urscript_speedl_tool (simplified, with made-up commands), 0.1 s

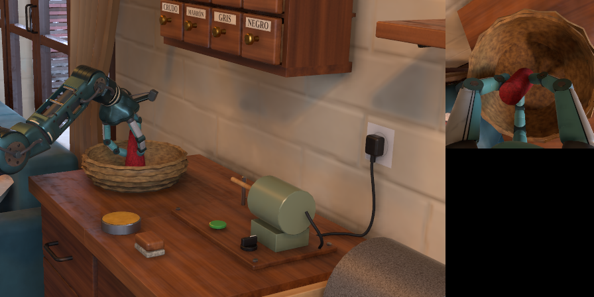R -210 493 1796, 29 92 26, -30 35 -89, 36, tips 0 -28 152, 23 13 152, -22 13 152. Camera 578, 1 26 96, 100 -3 0

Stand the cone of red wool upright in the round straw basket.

speedl(in_tool([-0.009, 0.011, 0.039, 0.00, 0.00, 0.00]), a=5)
rq_move(218)
set_thumb([0.000, 0.000, 0.000])
set_index([0.000, 0.000, 0.000])
set_middle([0.000, 0.000, 0.000])
